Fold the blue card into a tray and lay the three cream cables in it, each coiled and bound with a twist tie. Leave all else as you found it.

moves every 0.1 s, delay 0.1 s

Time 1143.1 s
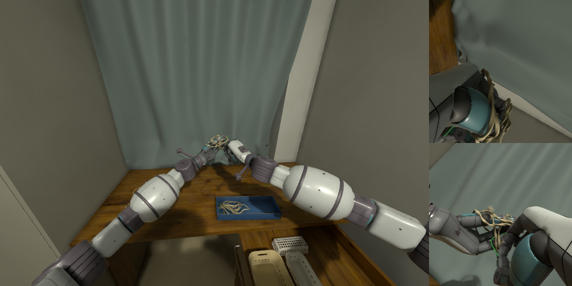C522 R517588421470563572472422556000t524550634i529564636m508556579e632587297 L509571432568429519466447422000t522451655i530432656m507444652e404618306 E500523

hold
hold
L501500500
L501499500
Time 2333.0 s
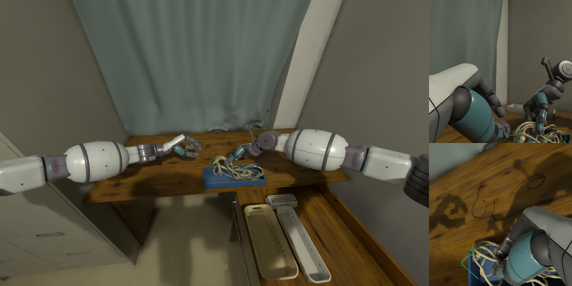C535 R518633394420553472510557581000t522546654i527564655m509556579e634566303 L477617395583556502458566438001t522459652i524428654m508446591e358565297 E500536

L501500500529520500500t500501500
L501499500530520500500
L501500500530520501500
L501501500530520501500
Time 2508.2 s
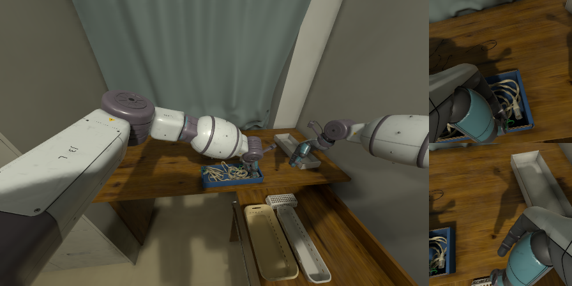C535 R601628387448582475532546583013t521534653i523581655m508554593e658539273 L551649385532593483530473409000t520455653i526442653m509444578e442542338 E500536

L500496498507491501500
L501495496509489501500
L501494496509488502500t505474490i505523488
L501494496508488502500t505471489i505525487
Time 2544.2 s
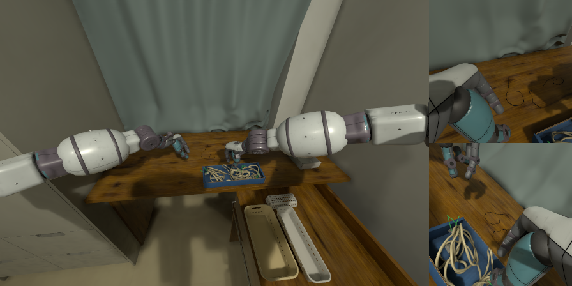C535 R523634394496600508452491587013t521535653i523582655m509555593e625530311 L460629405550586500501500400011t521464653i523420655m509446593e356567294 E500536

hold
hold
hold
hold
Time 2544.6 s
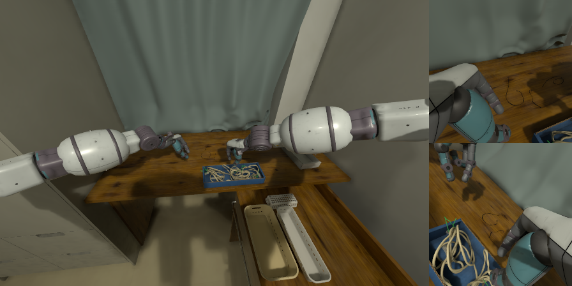C535 R524630394496600508452491587013t521535653i523582655m509555593e626528310 L460629405550587500501500400011t521464653i523420655m509446593e356567294 E500536

hold
R512497500497505502500t500499500i500501499 L499497497t500501500i500499500
R524495500493510504500t500495500i500504499 L498495495t500505500i499496500
R530493500492513505500t500492500i499508500e518500485 L498493494t500508500i499492500
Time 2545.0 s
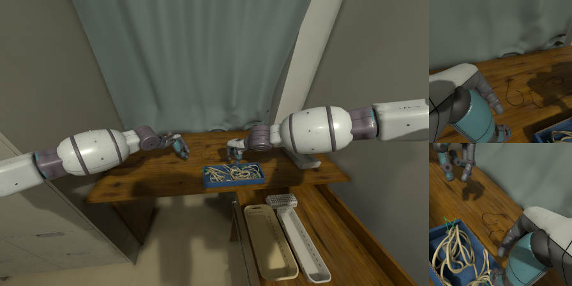C535 R526630394495600506454492588013t521535653i523582655m509555593e627528310 L460629405550587500501500400011t521464653i523420655m509446593e356567294 E500536

R530493500492513505500t500490500i499510500e520507484 L499493493t500511500i499490500
R530493500491512505500t500489500i499511500e519507484 L499493493t500511500i499489500
R529492500491512505500t500488500i499511500e517502484 L499493495t500512500i499489500
R529493500491513505500t500488500i499511500e514497485 L498493495t500512500i499489500
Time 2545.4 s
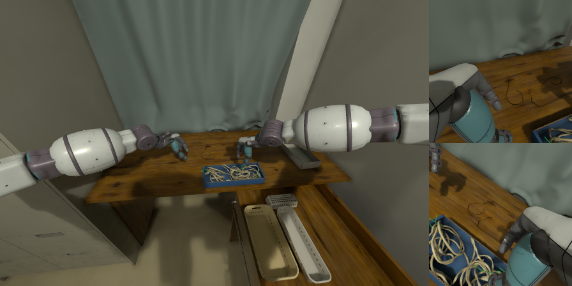C535 R538626394488599496471501596028t521525653i522592655m509555593e635529303 L459626402550587500501500400026t521475653i522409655m509446593e354565292 E500536

R529494500492513505500t500488500i499511500e513497486 L498495493t500512500i499489500
R529493500492512505500t500488500i500511500e513498486 L498493494t500512500i500489500
R530494499491512505500t500489500i500511500e512501487 L498494494t500511500i500488500
R530493500491512505500e512499486 L499492494t500508500
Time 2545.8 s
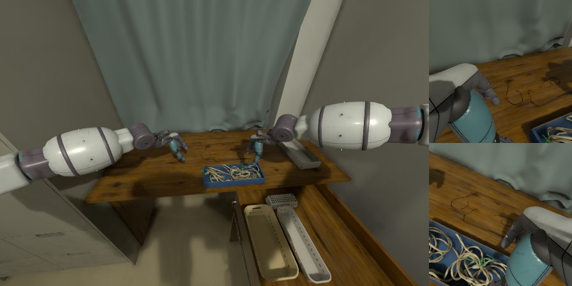C535 R550623393478597487489511599050t521510653i521606655m509555593e641528297 L458623400550587500501500400048t521489653i521395655m509446593e352564290 E500536

R530493500492513505500 L498493494
R529495499492513504500 L498496493
R529494500492512504500 L498494494
R529493500491512505500 L498493494
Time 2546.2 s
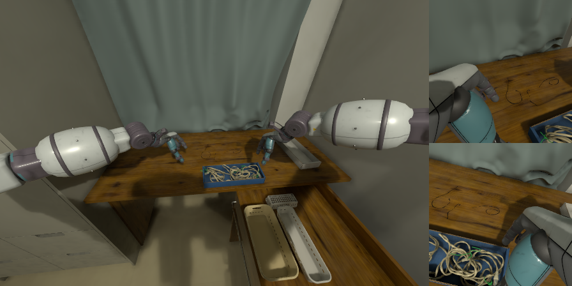C535 R562621392468593480506523597060t521503653i521613655m509555593e645528291 L457620397550587500501500400060t521497653i521387655m509446593e350563288 E500536

R530494500491512505500 L498494494
R530494499492512505500e507499490 L498494494
R530494499492513505500 L498493494
R530493499492513505500 L498493494
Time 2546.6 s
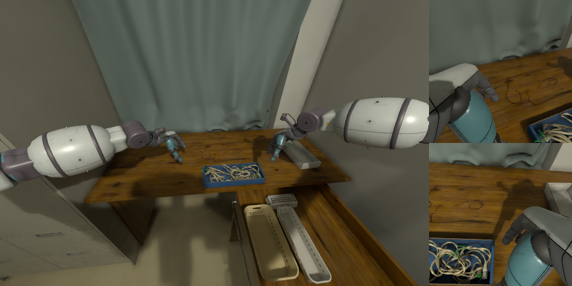C535 R572618392459588476518534592061t521503653i521613655m509555593e650529285 L457618395550587500501500400060t521497653i521387655m509446593e349562286 E500536

R528495499492511504500 L498495494
R518497499494507502500 L499496496
R506499500 L500498499
hold
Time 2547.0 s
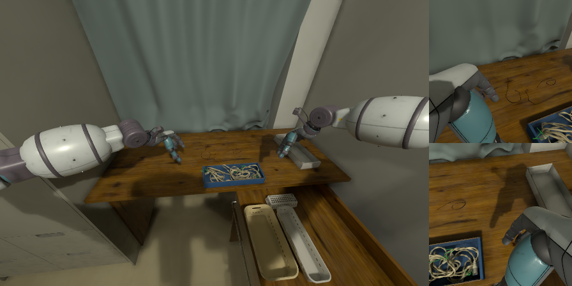C535 R584615391448581474531546583061t521503653i521613655m509555593e652530282 L456615393550587500501500400060t521497653i521387655m509446593e347561284 E500536

hold
hold
hold
hold
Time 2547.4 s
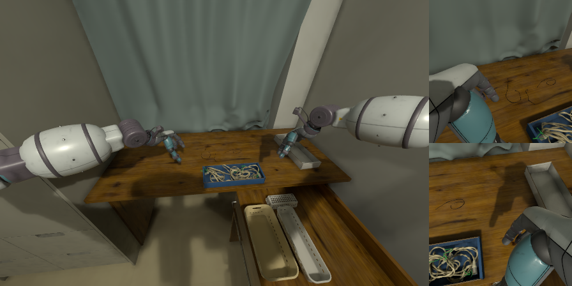C535 R584615391448581474532546583061t521503653i521613655m509555593e652530282 L456616392550586500501500400060t521497653i521387655m509446593e348561284 E500536

hold
hold
hold
hold
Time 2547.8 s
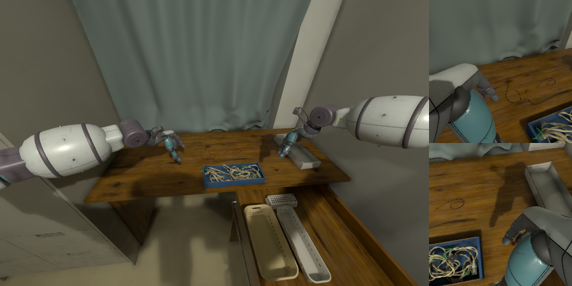C535 R584615391448582474532546583061t521503653i521613655m509555593e652530282 L456615393550587500501500400060t521497653i521387655m509446593e347561284 E500536

hold
hold
hold
hold
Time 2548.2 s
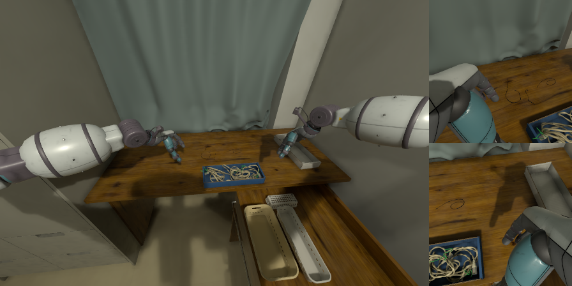C535 R584615391448582474532546583061t521503653i521613655m509555593e652530282 L456615393550587500501500400060t521497653i521387655m509446593e347561284 E500536

done
